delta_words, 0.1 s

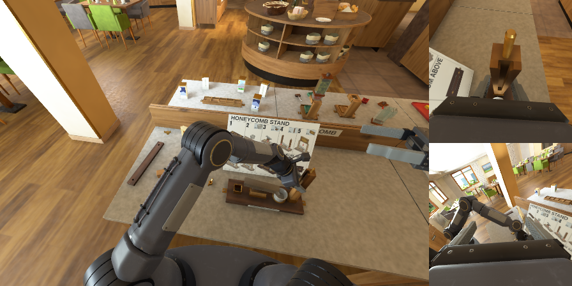R 347 283 266, -85 21 48, 53 31 79, 110. L 352 643 349, 69 71 -12, -17 0 -98, 46. Base. Camera 1584, 0 75 67, 100 0 0

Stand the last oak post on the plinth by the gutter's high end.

R right 0 tipaway 0 L left 3 up 3 away 1 tipaway 0 B500500500
